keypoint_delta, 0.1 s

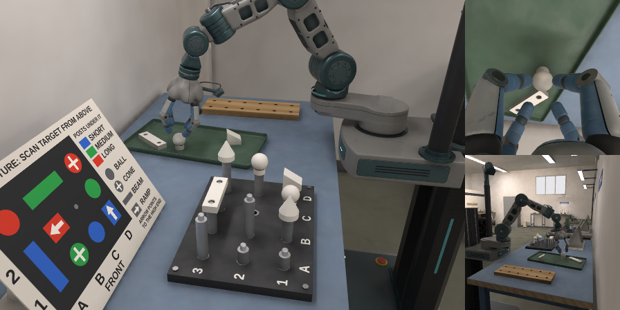R -164 493 1104, -24 97 0, -68 -17 -71, 50, tips 0 -35 157, 34 0 158, 0 34 157, -34 0 157. Base. Camera 571, 0 47 88, 100 0 0

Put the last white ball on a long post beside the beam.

R500512499503501503497499497t500501500i501500500m500500500r499500500 B500500500
